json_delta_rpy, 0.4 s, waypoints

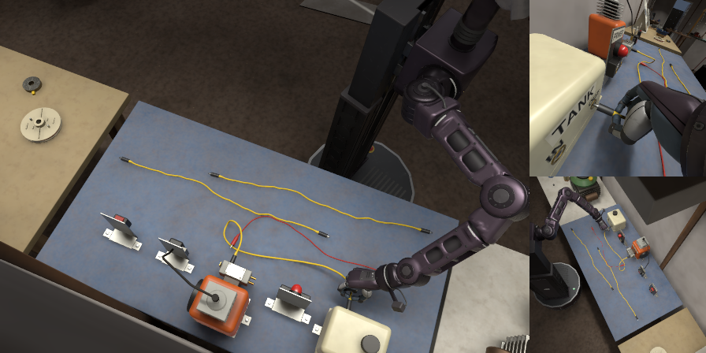R 246 -595 51, 13 -39 -91, -95 -32 0, 0, tips 15 32 90, 16 47 91, 6 38 53, -8 35 48, -18 35 43. Base. Camera 180 -891 1197, -27 32 -91, 74 68 2

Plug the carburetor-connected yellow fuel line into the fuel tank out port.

{"arm": {"position": {"x": 4.6, "y": -6.0, "z": -0.3}, "rotation": {"roll": -0.1, "pitch": -0.1, "yaw": 0.1}, "thumb": {"thumb_x": 1.3, "thumb_y": 6.3, "thumb_z": -3.3}, "index": {"index_x": 1.0, "index_y": -6.6, "index_z": -3.5}, "middle": {"middle_x": 0.0, "middle_y": 0.0, "middle_z": -0.1}, "ring": {"ring_x": -0.1, "ring_y": 0.1, "ring_z": -0.2}, "little": {"little_x": 0.2, "little_y": 0.0, "little_z": -0.1}}}
